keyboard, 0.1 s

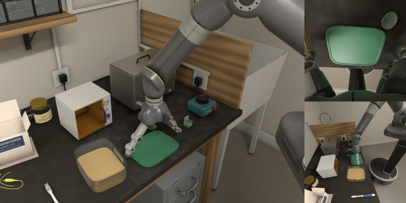R 13 713 819, -1 100 0, 71 0 70, 152, tips 0 -120 155, 30 119 160, 0 118 160, -30 115 165. Camera 753, 1 55 84, 100 -2 0

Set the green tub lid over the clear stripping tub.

-
